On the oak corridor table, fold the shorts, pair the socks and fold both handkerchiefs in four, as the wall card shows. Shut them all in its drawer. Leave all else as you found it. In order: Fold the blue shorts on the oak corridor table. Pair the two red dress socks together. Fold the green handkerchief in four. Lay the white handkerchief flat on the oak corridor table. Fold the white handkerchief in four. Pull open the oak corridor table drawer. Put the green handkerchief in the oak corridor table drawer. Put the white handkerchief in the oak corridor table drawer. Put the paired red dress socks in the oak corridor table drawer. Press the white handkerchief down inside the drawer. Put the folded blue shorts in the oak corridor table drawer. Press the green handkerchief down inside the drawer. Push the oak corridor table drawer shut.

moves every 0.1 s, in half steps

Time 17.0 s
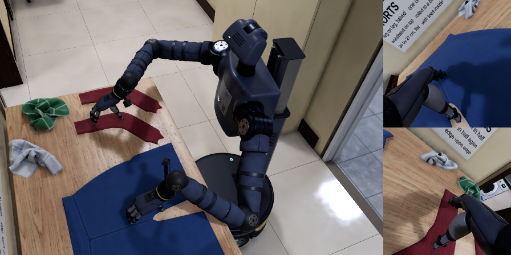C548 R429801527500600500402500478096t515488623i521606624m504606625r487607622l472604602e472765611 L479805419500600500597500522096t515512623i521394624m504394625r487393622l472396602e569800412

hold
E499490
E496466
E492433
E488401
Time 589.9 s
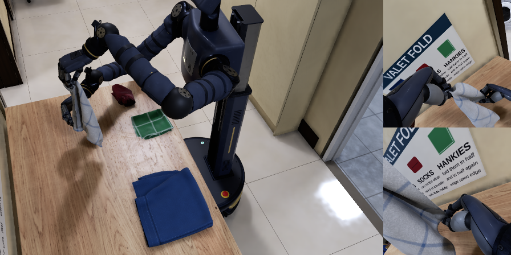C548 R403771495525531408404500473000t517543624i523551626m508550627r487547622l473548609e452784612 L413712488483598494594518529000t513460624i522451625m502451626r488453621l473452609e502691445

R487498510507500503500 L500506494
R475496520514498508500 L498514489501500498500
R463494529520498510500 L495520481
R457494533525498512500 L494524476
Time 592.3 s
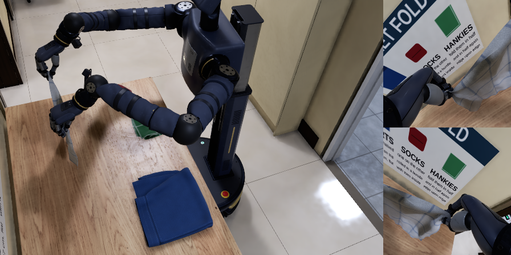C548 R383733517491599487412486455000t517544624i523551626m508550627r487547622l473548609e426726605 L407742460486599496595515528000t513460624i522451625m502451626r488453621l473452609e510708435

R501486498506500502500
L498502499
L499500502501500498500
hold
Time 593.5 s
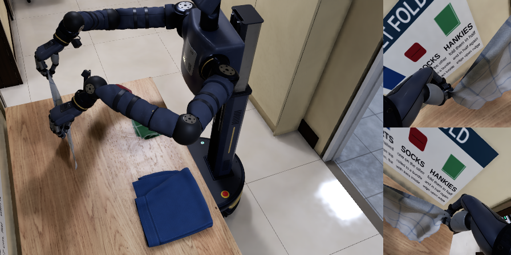C548 R383732517491599489412486455000t517544624i523551626m508550627r487547622l473548609e427724603 L407742460487599496595514528000t513460624i522451625m502451626r488453621l473452609e510709435

hold
hold
hold
hold
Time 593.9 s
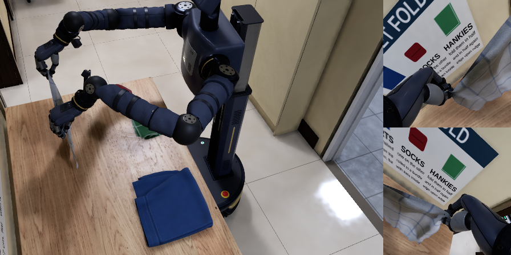C548 R383732517491599489412486455000t517544624i523551626m508550627r487547622l473548609e427724603 L407742460487599496595514528000t513460624i522451625m502451626r488453621l473452609e510709435

hold
hold
hold
hold
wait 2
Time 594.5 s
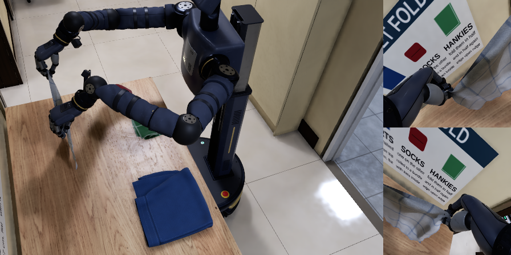C548 R383732517491599489412486455000t517544624i523551626m508550627r487547622l473548609e427724603 L407742460487599496595514528000t513460624i522451625m502451626r488453621l473452609e510709435

hold
hold
R501516503499500504500 L504516501499500504500
R505534504497500507500 L506534500497500507500
R512550509496500509500 L514550503496502509500e521516489
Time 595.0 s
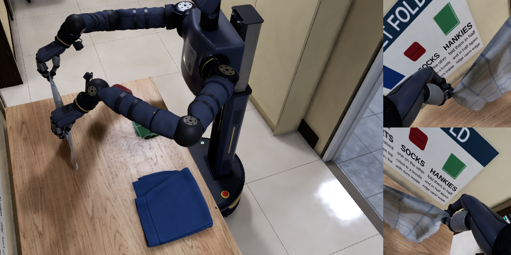C548 R383735517488598488412484455000t517544624i523551626m508550627r487547622l473548609e426727605 L407746460484599495594517528000t513460624i522451625m502451626r488453621l473452609e511711434

R520552510494500510500 L519554505496500509500
R533552515493502512500 L532550512496500509500
R542548519494502510500e503538542 L540546518499500508500
R546546520496500509500 L544542519
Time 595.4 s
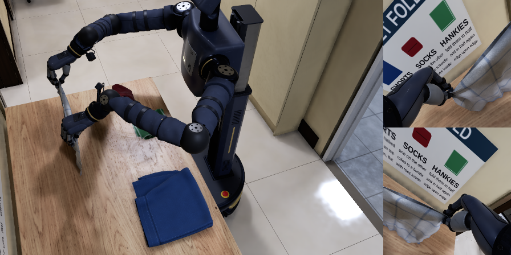C548 R389746520480596483414474457000t517544624i523551626m508550627r487547622l473548609e427737613 L413757462477597493593524528000t513460624i522451625m502451626r488453621l473452609e518715432

R546544520498500506500 L543542517499500502500
R548544521499500504500 L543542517
R546542520499500504500 L542540519
R548540521 L544538519501500498500
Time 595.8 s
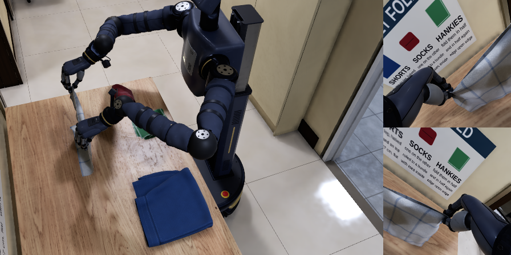C548 R399755524475595482415470457000t517544624i523551626m508550627r487547622l473548609e428744620 L422765466476597493593525527000t513460624i522451625m502451626r488453621l473452609e523719430

R548540521 L544536519501500496500
R548540521500500500500 L545536517
R548538521e509522521 L542536519502500494500
R548538521e509520521 L544536519500500494500
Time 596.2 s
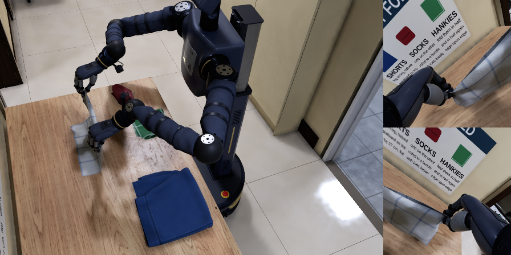C548 R409764528475595481415469457000t517544624i523551626m508550627r487547622l473548609e431750625 L432773470479598494593522528000t513460624i522451625m502451626r488453621l473452609e528722429

R548538519e509520516 L544534519500500494500
R548538521501500498500 L545532517503500493500
R550536522 L543530517503500493500
R550536520501500496500 L542532519503500493500
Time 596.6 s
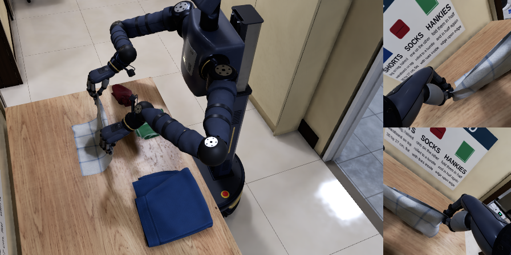C548 R420772533475595481415469457000t517544624i523551626m508550627r487547622l473548609e433755628 L441780473483598495594517528000t513460624i522451625m502451626r488453621l473452609e532724428

R550534522501500496500 L544532519504500491500e511500498
R550534522503498497500 L544530519502500490500
R551534522504500495500 L544526519501500492500
R551532522502500494500 L544528519502500490500
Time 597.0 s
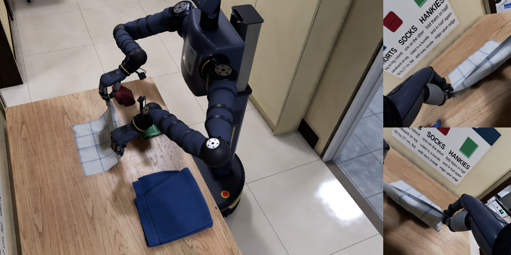C548 R431779537478596483414472457000t517544624i523551626m508550627r487547622l473548609e436761630 L451787478489599496595511528000t513460624i522451625m502451626r488453621l473452609e534725428

R550528520503500493500 L545526517504500489500
R547524518505500493500e506514500 L541522516504500491500
R541520516505498493500e504510500 L535520516503500493500
R532516512e506510502 L527514513500500494500
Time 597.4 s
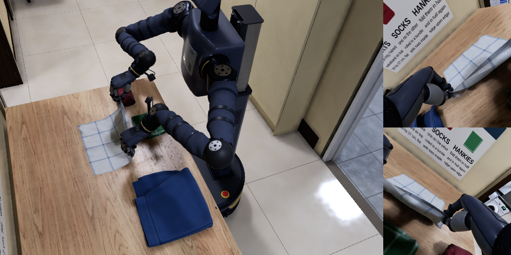C548 R441784541482597485413477456000t517544624i523551626m508550627r487547622l473548609e438764631 L460792481496600499596504528000t513460624i522451625m502451626r488453621l473452609e536727427

R522512511501500496500 L519510507500500494500
R512504507 L509504504
L504502501
R500500500
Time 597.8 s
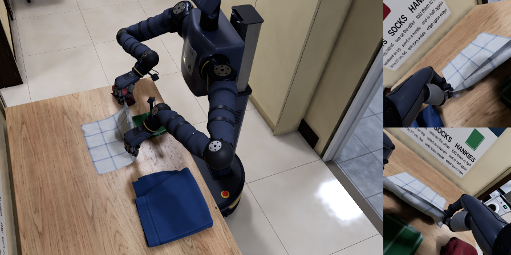C548 R444786543484598485413479456000t517544624i523551626m508550627r487547622l473548609e439766631 L463793482499600499596502528000t513460624i522451625m502451626r488453621l473452609e537727427

hold
hold
R491498494504500495500 L494500498
R480496490506500490500 L487500495501500498500
R467496485508500486500 L482500491502500494500
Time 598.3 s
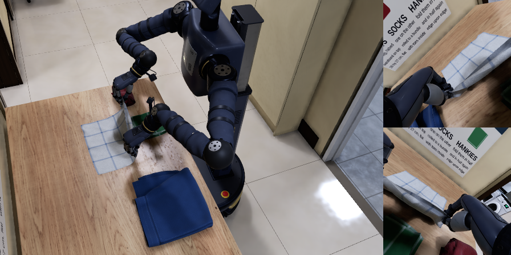C548 R442786542487598488412483455000t517544623i523551626m508550627r487547622l473548609e438765630 L461793482499600499596501528000t513460624i522451625m502451626r488453621l473452609e536727428

R462496483509498482500 L481500488503500493500
R460496482510498480500 L479500488503500493500
R460498480509498482500 L479500488502500494500
R460500480508500484500e487482484 L479502488502500494500
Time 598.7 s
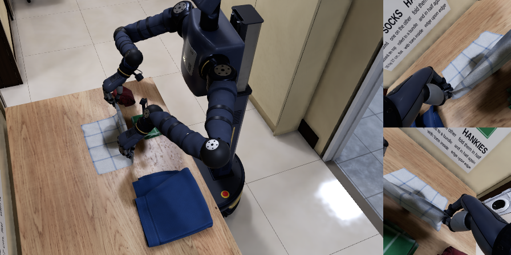C548 R434785538501600495411498454000t517544623i523551626m508550627r487547622l473548609e436762627 L457793479504600501596495528000t513459624i522451625m502451626r488453621l473452609e533726428

R460504482508500484500 L479504488
R460508482508498484500 L479506488501500496500
R460512482508498484500 L479508488500500496500
R460514480508500484500 L479510488500500494500e482496502
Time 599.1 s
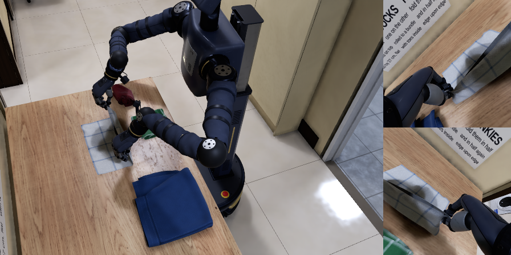C548 R426787534513599501413512453000t517544623i523552626m508550627r487547622l473548609e434759623 L453795477508600502596492528000t513459624i522451625m502451626r488453621l473452609e531726428

R462516483508500484500 L481512488e481494503
R464520482508500486500 L482512486501500496500
R466522482508500486500 L484510487501500496500
R466522482508498486500 L483512489
